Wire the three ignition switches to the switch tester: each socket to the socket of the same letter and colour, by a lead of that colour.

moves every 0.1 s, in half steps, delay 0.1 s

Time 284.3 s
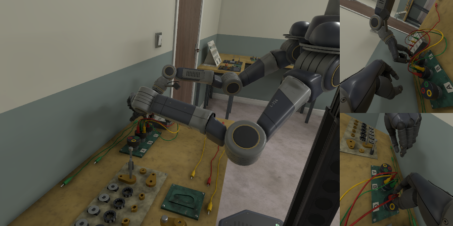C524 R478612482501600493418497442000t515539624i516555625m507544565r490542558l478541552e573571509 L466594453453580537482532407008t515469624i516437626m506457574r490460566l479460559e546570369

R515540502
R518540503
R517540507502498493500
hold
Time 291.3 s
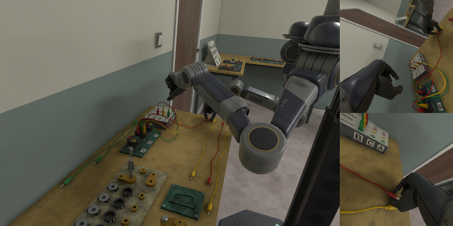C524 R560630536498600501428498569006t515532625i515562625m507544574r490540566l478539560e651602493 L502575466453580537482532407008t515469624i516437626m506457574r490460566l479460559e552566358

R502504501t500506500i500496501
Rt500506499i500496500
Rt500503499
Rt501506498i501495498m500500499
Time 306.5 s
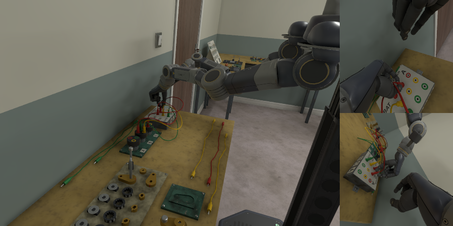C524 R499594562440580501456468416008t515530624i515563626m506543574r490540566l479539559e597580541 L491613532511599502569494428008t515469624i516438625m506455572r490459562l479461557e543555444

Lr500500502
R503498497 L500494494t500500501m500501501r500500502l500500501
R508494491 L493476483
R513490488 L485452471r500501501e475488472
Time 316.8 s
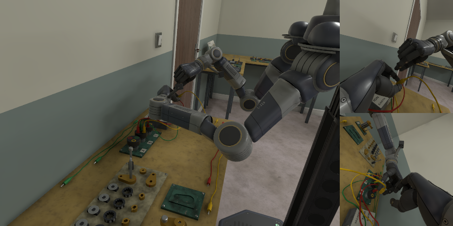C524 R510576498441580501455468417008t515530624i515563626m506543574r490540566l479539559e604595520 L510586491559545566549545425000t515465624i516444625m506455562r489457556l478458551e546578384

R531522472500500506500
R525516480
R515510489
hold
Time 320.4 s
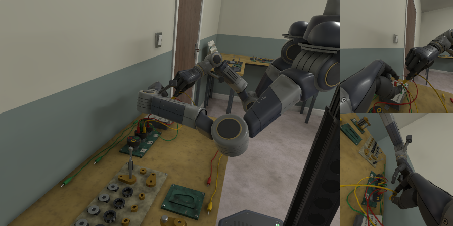C524 R507583491449586503443469424000t515537625i516555626m506545564r490542558l479541552e603595517 L497583479546563563537551422008t515469624i516437625m507457572r490460566l478460558e541570379

R465502496492516481500 L477506480490500535500
R463500497492516481500 L478506482492500534500l500501501
R463502497492516481500 L478508484492500534500
R465502496492516480500 L478508484492500534500
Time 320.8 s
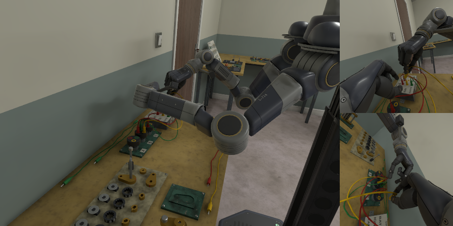C524 R499584490463593503430474433000t515537625i516555626m506545564r490542558l479541552e593589517 L490585475527577558523553418008t515469624i516437625m507457574r490460566l479461560e540567377

R468504497494516479500 L480508483490500535500e497488489
R468504497492516481500 L480508483490500535500e498488486
R466506498492518481500 L480508483491500532500e501494489
R466510498492518481500 L480508483491500532500e503498491
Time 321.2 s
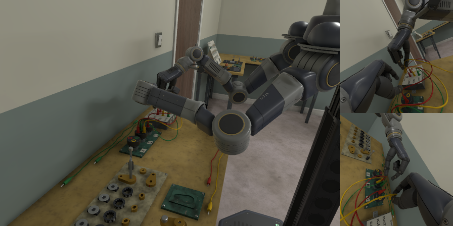C524 R492585489477597502420482443000t515537625i516555626m506545564r490542558l479541552e586583516 L485587471509585552511551415008t515469624i516437625m507457574r490460566l478461560e540566375

R468514497492516481500 L480510483490500535500e503498491
R468520499492516481500 L480512483490500535500e506500492
R470526499492516481500 L480510483492500534500e506502492
R473532500493516483500 L477512480492500534500
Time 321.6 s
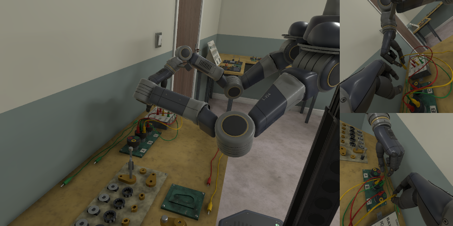C524 R484590488494600497410493456000t515537625i516555626m506545564r490542558l479541552e577574513 L478590466483588545497545411008t515469624i516437625m507457574r490460566l478461560e542566371

R481538499494512487500 L475512480490500535500
R490542501498508492500 L475514480490500535500
R496538501 L475514480491500532500
R502530499500500500500 L476512482494500527500
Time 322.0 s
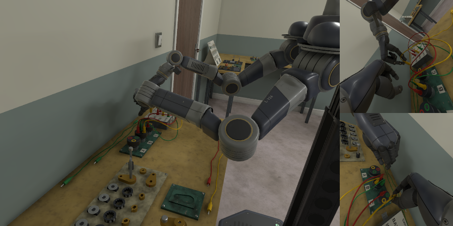C524 R480599488503600494407501463000t515537625i516555626m506545564r490542558l479541552e575573512 L471593461461583539486536408008t515469624i516437625m507457574r490460566l478461560e544568370

R504518501 L486506488496500516500
hold
hold
hold
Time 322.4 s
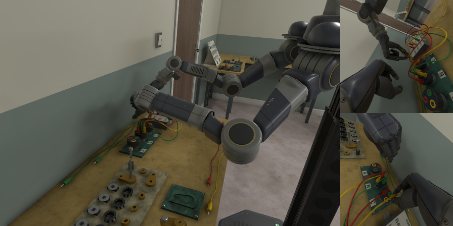C524 R480602488503600494407500463000t515537625i516555626m506545564r490542558l479541552e576574511 L468595459453580537482533407008t515469624i516437625m507457574r490460566l478461560e545569370

R502498501
hold
hold
L503496503
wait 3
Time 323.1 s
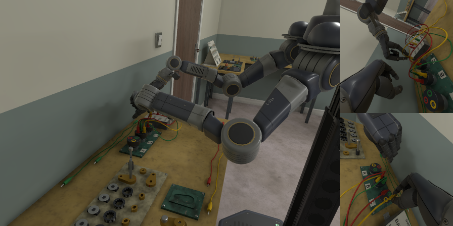C524 R480602488503600494407500463000t515537625i516555626m506545564r490542558l479541552e576574511 L468594459453580537483533407008t515469624i516437625m507457574r490460566l478461560e545569370

R502506501498500501500
R502514501494500500500
R502516501494500500500
R502516501494500500500
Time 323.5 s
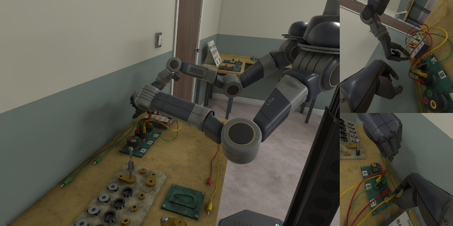C524 R480604488503600491407500463000t515537625i516555626m506545564r490542558l479541552e576574511 L468594459453580537483533407008t515469624i516437625m507457574r490460566l478461560e545569370

R502514501
R504510501
R504508501
R502508501
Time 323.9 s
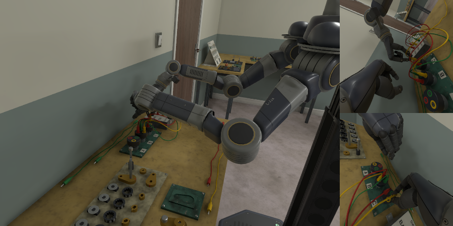C524 R480607488503599489407499463000t515537625i516555626m506545564r490542558l479541552e577575511 L468594459453580537483533407008t515469624i516437625m507457574r490460566l478461560e545569370

R502510501
R504510501
R504506501
R504504501
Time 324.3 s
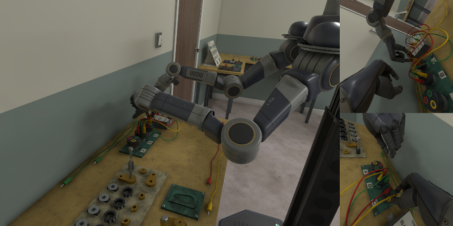C524 R480609488503599489407499463000t515537625i516555626m506545564r490542558l479541552e577576511 L468594459453580537483533407008t515469624i516437625m507457574r490460566l478461560e545569370

hold
hold
R507514502
R509524501
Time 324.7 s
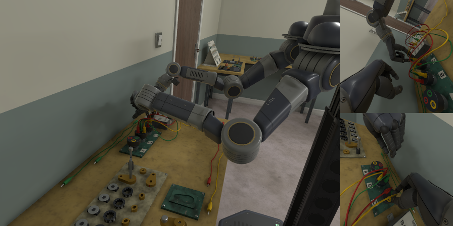C524 R480609488503599489407498463000t515537625i516555626m506545564r490542558l479541552e577576511 L468594459453580537483533407008t515469624i516437625m507457574r490460566l478461560e545569370

R509528501
R509530503
R511536503
R511540503
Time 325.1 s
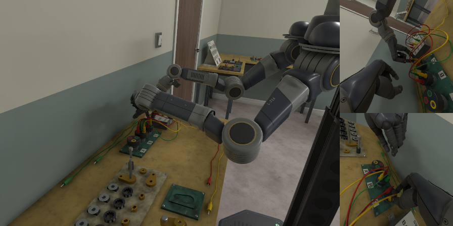C524 R480611488501599489407497463000t515537625i516555626m506545564r490542558l479541552e578577511 L468594459453580537483533407008t515469624i516437625m507457574r490460566l478461560e545569370

hold
hold
R509524501
R504512501
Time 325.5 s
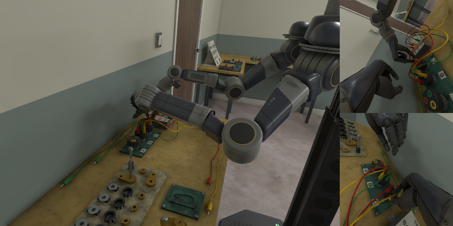C524 R480612488501599489407496464000t514538624i516555626m506545564r490542558l479541552e579577511 L468594459453580537483533407008t515469624i516437625m507457574r490460566l478461560e545569370

R502502501
R502494501
R502494499
R502494499
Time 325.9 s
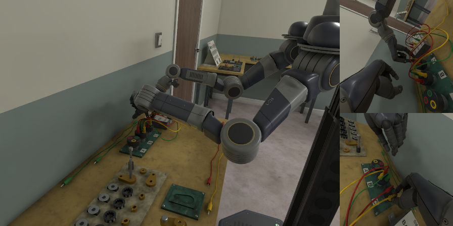C524 R480611488503599489407499463000t515537625i516555626m506545564r490542558l479541552e578576511 L468595459453580537483533407008t515469624i516437625m507457574r490460566l478461560e545569370

hold
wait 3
R502492501
hold
hold
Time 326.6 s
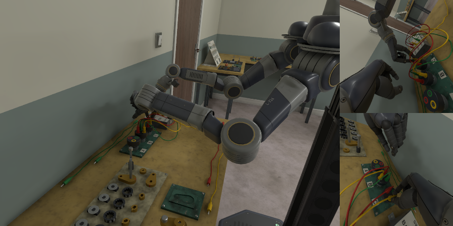C524 R480611488503599489407499463000t515537625i516554626m506545564r490542558l479541552e577576511 L468594459453580537483533407008t515469624i516437625m507457574r490460566l478461560e545569370

hold
Rt501507498i501493498m500500501
Rt501502499i500500499m500498503r500500502l501499503
Rt500495499i499507499m500497506r500499506l500499503
Rt500493500i499509500m500500505r499500505l500499506
Rt500493500i499509500m500500504r499500504
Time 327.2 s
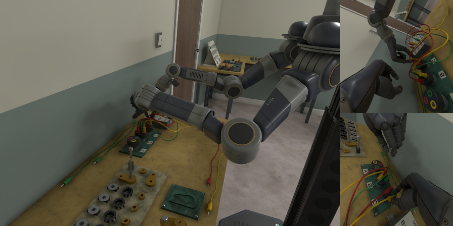C524 R480610488503599489407499463003t515533624i516559625m506543570r490541563l478540556e577576511 L468594459453580537483533407008t515469624i516437625m507457574r490460566l478461560e545569370

Rt500496500r500500502l500499504
Rm500500502r500500502
Rm500500502r500500501
R503486510m500500502r500499501 L509496501
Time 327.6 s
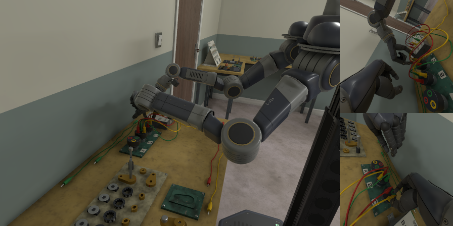C524 R480610488503599489407499463009t515529624i515564625m506543572r490541565l478539560e577576511 L468594459453580537483533407008t515469624i516437625m507457574r490460566l478461560e545569370

R497462526 L517492501
R507438536500502500500m500501501 L524488503
R528426536500506500500 L528486504e506494486
R555438536502514499500 L533484505
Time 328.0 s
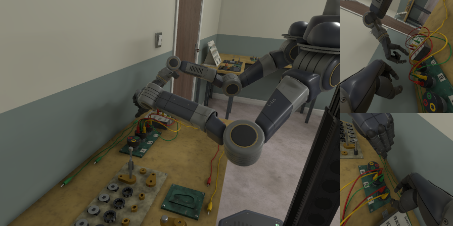C524 R481599494503599489406499465010t515529624i515565625m506544574r490540566l478539560e577574514 L472593460453580537483533407008t515469624i516437625m507457574r490460566l478461560e547569367

R581468538502524499500i500499500 L537482503
R596492542502530499500 L539482505
R601504544504532499500 L541482504
R599510543503534497500 L543482504
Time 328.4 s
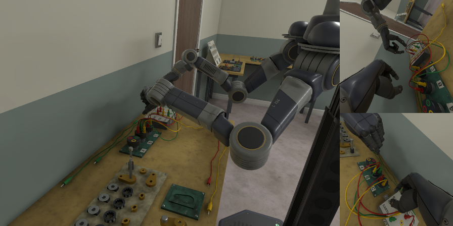C524 R498594502500600491402499483010t515529624i515564625m506544574r490540566l478539560e586583516 L479589460453580537483533407008t515469624i516437625m507457574r490460566l478461560e549568364

R596514542503536497500 L541480504
R594514540504538499500 L541480504e505490482
R591512539504538499500 L543480504498500501500
R591512539503536497500 L541480504
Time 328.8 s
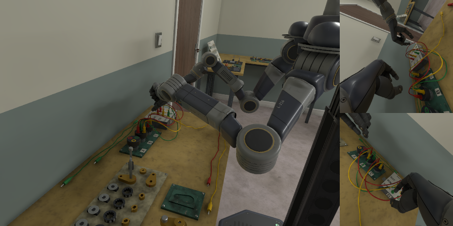C524 R521597512498600493401499514010t515529624i515564625m506544574r490540566l478539560e606597514 L489585461453580536483532407008t515469624i516437625m507457574r490460566l478461560e552567359

R591512539503536497500 L541480504
R592512541505538496500 L541480504
R592512541505538496500 L541482504
R594514540504536499500 L537484503
